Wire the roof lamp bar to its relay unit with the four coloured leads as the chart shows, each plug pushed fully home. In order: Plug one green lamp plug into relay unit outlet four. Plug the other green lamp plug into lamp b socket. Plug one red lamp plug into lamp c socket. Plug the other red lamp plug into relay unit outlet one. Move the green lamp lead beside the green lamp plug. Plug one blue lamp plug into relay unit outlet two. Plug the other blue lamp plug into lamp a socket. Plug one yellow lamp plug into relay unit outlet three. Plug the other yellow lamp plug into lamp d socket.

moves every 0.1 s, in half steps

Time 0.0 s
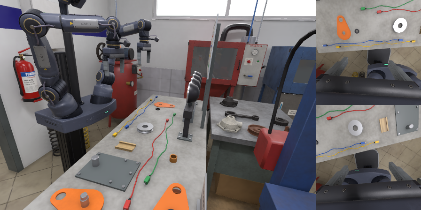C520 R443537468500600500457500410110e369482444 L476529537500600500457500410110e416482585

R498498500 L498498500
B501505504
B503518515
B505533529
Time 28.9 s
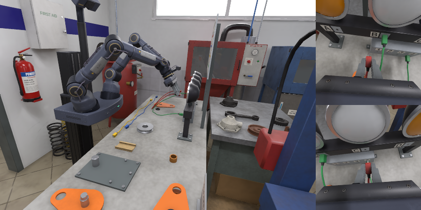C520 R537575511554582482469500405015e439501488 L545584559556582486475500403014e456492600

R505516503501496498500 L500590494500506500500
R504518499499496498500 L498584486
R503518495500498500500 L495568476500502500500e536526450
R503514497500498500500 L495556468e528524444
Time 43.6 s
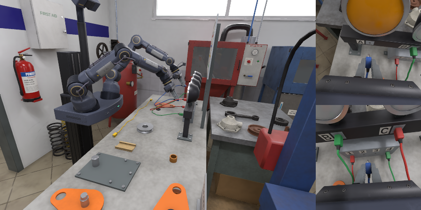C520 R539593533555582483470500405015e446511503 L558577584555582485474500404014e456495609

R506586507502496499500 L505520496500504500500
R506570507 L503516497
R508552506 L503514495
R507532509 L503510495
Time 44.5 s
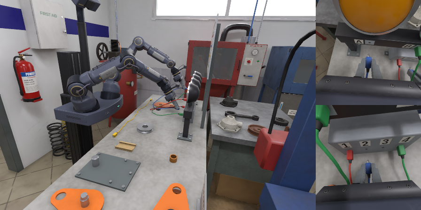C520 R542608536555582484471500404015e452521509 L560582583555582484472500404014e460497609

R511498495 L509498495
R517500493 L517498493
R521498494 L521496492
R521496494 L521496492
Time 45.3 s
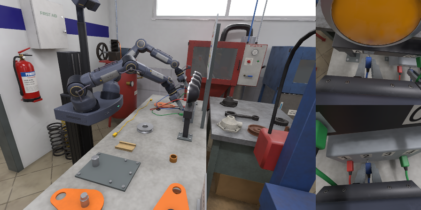C520 R550609534555582484471500404015e456528508 L568581581555582484472500404014e466502606

R515498494 L515498494
R520498490 L517498495
R522500490 L521498494
R524500489499500496500 L523498493
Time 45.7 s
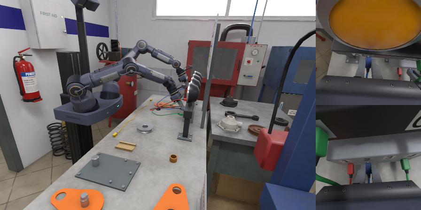C520 R552608534554583484471500404015e457532508 L570581580554583484472500404014e468504605

R522500490 L521498494
hold
hold
R512500492 L509498495
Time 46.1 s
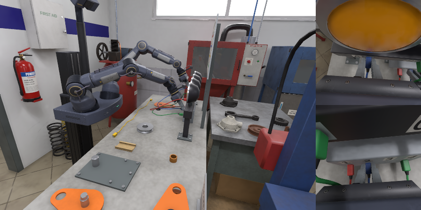C520 R552608534554583484472500404015e457533508 L571581580554583484472500404014e469505605

R505500494 L503498497
R499498496 L498496499499500496500
R493498498 L494496500
R493498496 L493496498
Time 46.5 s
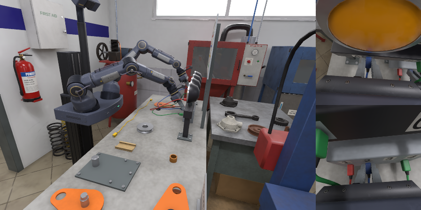C520 R552608534555582484472500404015e456530508 L571582580555582484472500404014e468504606

R493498496 L493496498
hold
hold
R495498497498500501514 L496496499500500500514
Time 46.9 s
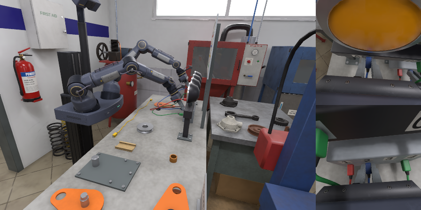C520 R552608533555582484472500404015e456529508 L571582580555582484472500404014e467503606

hold
R495498497 L496496499
hold
hold
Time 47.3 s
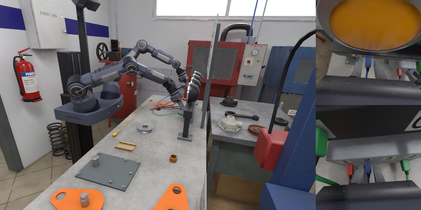C520 R552608533555582484472500404029e456530508 L571581580555582484472500404028e467503606

L498498499
hold
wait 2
R492492500 L492492500
R484484503 L486486502
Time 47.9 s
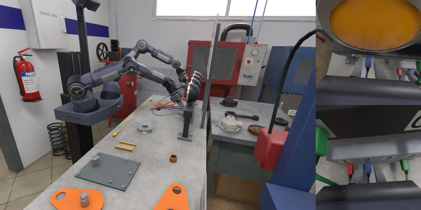C520 R552608533555582483472500404029e456529508 L570581580555582484472500404028e467503606

R472472504502502499500 L476476505
R461462501502506499500 L467470507
R448452494500512500500e473450493 L457472510500494500500
R440448486500520500500 L449482512500486500500
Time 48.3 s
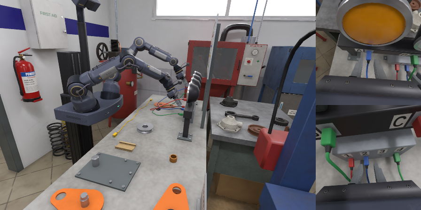C520 R544601534555582481467500405029e451519507 L564576582556582485474500403028e460498607

R433444478500528500500 L443492512500478500500
R429444470501532502500 L440498515500472500500
R425446465501534502500 L436502516502470499500
R424448461500536500500 L434502517502470499500
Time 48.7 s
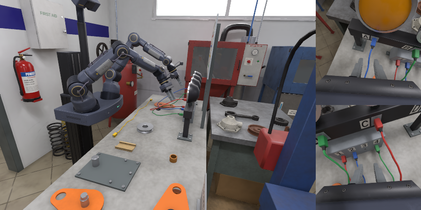C520 R529589528549582470447501415029e441506507 L551576586558582496493500400028e450490603

R424462453498534501500 L434504517500470500500
R423480443499532502500 L438508516500470500500
R424496432501532502500 L439512513501468502500
R422504425500532500500 L438514509501468502500
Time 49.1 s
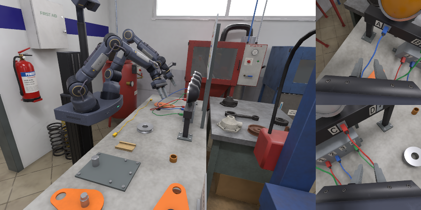C520 R513584517540582459428500431029e432496504 L538578590557582509516500401028e441484598

R422508423500530500500e471472471 L440516509500468500500
R424508424500530500500 L440518509500468500500e483490476
R424508424501530502500 L440518509500470500500
R423508427501530502500 L440518509500470500500
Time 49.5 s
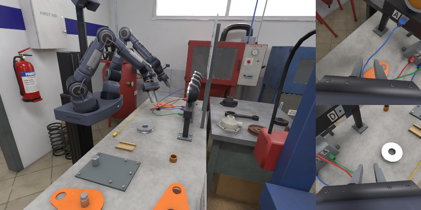C520 R498585502531582452416501446029e424490497 L526581592554582521536500407028e436482592

R422508425500530500500 L440518509500468500500
R422508425498530501500 L440518507500468500500
R422508425498530501500 L438518509500468500500
R423508428500530500500 L440518509500470500500
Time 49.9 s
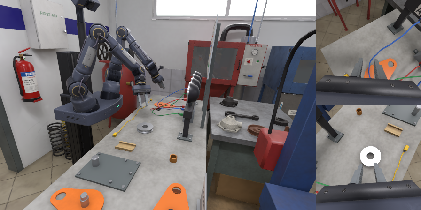C520 R479588484518582445405500469029e417486492 L512586594547582534559500419028e433481588

R423508427501530502500 L440520509501470502500
R423508428501530502500 L441520506501470502500
R423510427500530500500 L442524508500468500500
R424512430500530500500 L446526507500468500500
